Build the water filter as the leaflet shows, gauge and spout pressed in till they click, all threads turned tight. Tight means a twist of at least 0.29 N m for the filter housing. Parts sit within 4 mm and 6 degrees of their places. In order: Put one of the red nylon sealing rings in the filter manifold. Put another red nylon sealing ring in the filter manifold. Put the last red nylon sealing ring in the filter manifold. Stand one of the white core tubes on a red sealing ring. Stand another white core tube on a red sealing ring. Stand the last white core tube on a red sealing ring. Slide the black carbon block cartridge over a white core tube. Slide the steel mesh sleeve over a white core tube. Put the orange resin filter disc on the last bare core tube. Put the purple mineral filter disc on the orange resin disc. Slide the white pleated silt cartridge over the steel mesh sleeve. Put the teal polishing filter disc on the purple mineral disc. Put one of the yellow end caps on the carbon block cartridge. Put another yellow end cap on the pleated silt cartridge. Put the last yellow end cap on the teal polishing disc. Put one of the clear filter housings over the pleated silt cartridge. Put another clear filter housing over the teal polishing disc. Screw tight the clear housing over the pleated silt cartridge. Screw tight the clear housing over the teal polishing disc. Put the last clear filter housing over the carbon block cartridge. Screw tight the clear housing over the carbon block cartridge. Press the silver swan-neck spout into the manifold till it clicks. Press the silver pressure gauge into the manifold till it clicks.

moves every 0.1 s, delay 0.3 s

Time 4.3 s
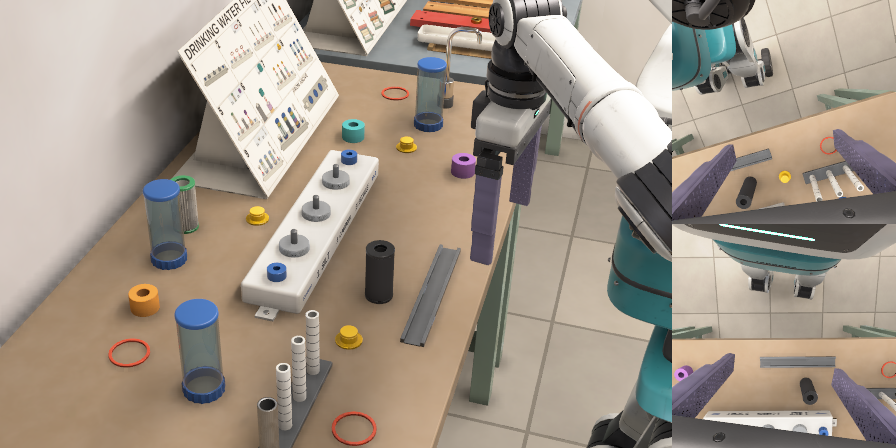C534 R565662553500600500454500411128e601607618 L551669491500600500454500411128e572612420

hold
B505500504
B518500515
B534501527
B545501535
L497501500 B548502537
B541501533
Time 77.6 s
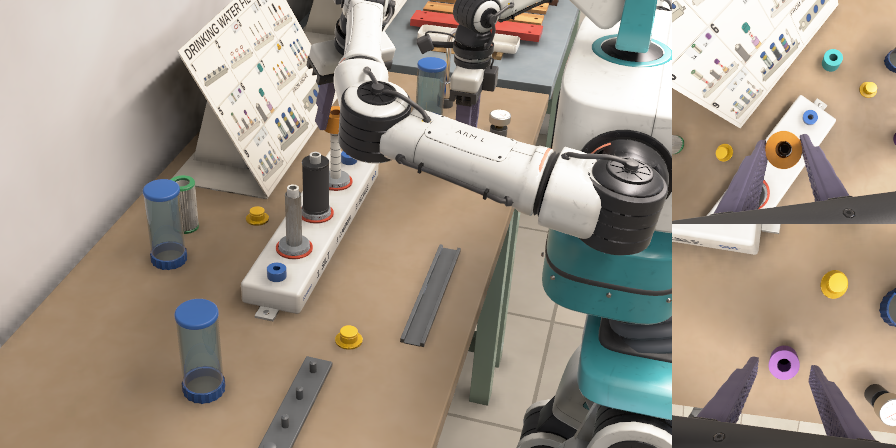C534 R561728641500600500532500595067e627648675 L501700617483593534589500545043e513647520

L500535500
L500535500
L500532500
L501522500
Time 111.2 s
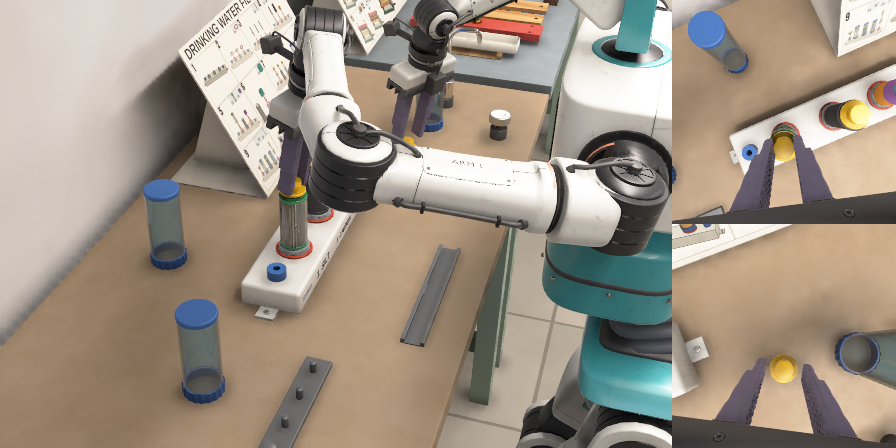C534 R536735664487598516575500566047e614646675 L485700567483598511555500583025e505643485

hold
hold
R500500500500500500470
R500498500 L500498500
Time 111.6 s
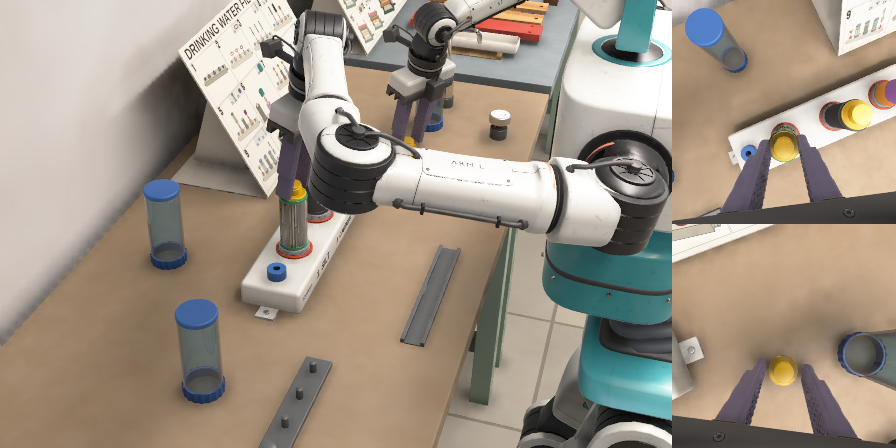C534 R536737664487598516575500566041e614649675 L485702567483598511555500583038e505643485

R499486499 L499484500
R498472497500499500500 L499470498500499500503
R494465490500497500500 L496468489501492499500
R488464483500495500500 L491475479502482497508
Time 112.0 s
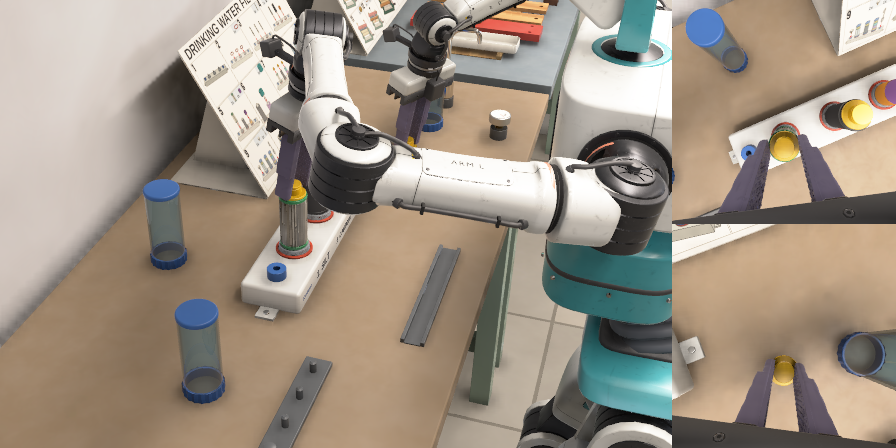C534 R536736664487598516575500566025e614649675 L485701567483598511555500583038e505643485

R481467474500492500500 L486486469504470494500
R477471468500490500500e473482492 L484496463504462493514
R476473466500489499500 L483502459504459493500e503500473
R475473467500489500500 L482503456503458493506e505500470
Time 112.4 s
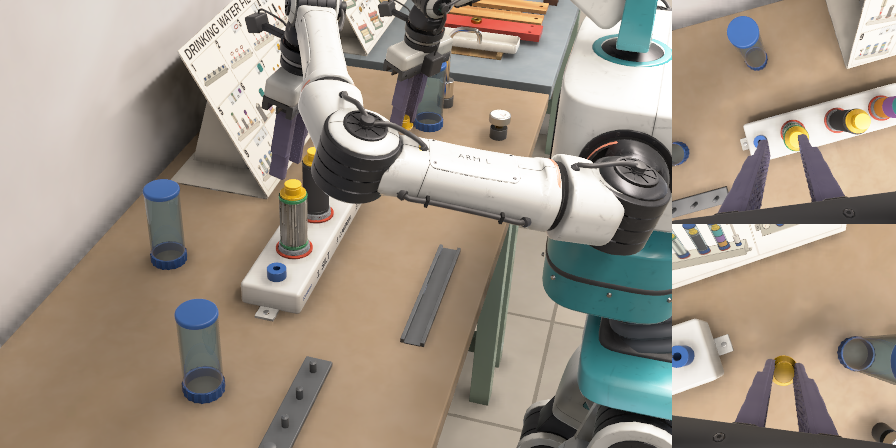C534 R532721659485598515571500570025e613645675 L482688560484598510538496593044e506638482

R475473467500489500500 L482502456502457493500
R476473467500490500500 L482502456502457494506
R476473466499490500500 L482502456501457495500
R476473466499489500500 L482503456501457495505
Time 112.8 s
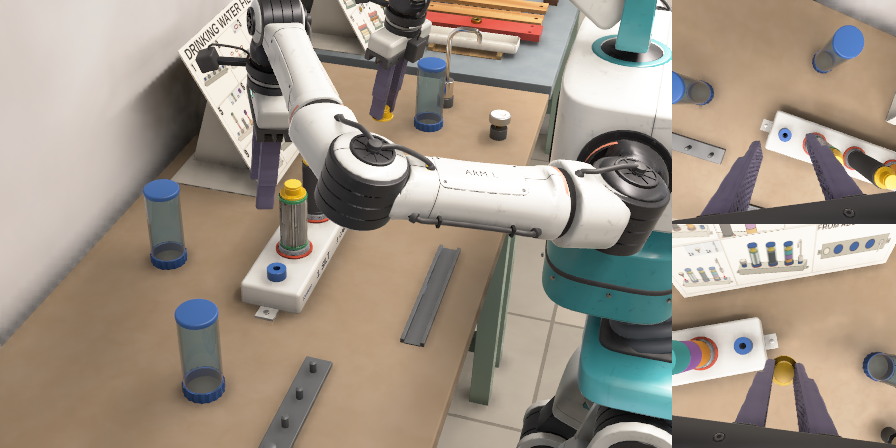C534 R521709644483598513558500581025e601637671 L474689542489599508475490596058e508638470

R475473466500489501500 L482503457500458495500
R476475467500490501500 L482503456500458495506
R479487470500491500500 L482502457499457496500
R482500475500492500500e481496484 L482502459499458496504
